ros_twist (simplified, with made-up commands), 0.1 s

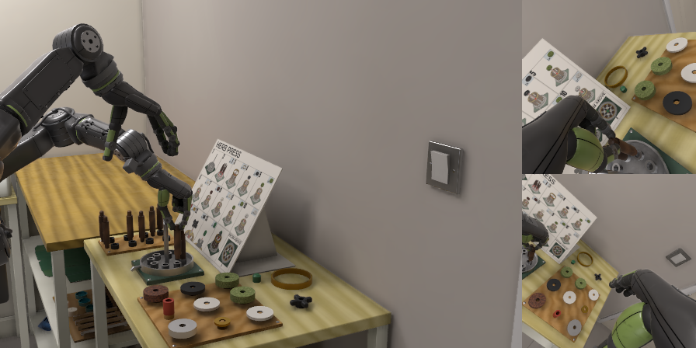R 321 -331 370, 0 0 -100, 100 0 0, 96, tips 15 -12 123, 21 106 124, 4 106 125, -13 107 122, -28 104 102. L 501 -83 123, 2 -2 -100, -86 51 -3, 0, tips 15 -36 124, 16 -57 125, 7 -45 63, -11 -43 56, -22 -42 51. Base. Camera -75 -1425 614, 50 83 -24, 86 -52 0

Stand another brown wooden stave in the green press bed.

right_twist: {linear: {x: 0.000, y: 0.000, z: 0.000}, angular: {x: 0.00, y: 0.00, z: 0.00}}
right_gripper: {position: 0.096}
right_thumb: {thumb_x: 0.000, thumb_y: 0.000, thumb_z: 0.000}
right_index: {index_x: 0.000, index_y: 0.000, index_z: 0.000}
right_middle: {middle_x: 0.000, middle_y: 0.000, middle_z: 0.000}
right_ring: {ring_x: 0.000, ring_y: 0.000, ring_z: 0.000}
right_little: {little_x: 0.000, little_y: 0.000, little_z: 0.000}
left_twist: {linear: {x: -0.010, y: 0.012, z: -0.025}, angular: {x: -0.01, y: -0.04, z: 0.00}}
left_gripper: {position: 0.000}
left_thumb: {thumb_x: 0.000, thumb_y: 0.000, thumb_z: 0.000}
left_index: {index_x: 0.000, index_y: 0.000, index_z: 0.000}
left_middle: {middle_x: 0.000, middle_y: 0.000, middle_z: 0.000}
left_ring: {ring_x: 0.000, ring_y: 0.000, ring_z: 0.000}
left_little: {little_x: 0.000, little_y: 0.000, little_z: 0.000}
cmd_vel: {linear: {x: 0.000, y: 0.000}, angular: {z: 0.00}}
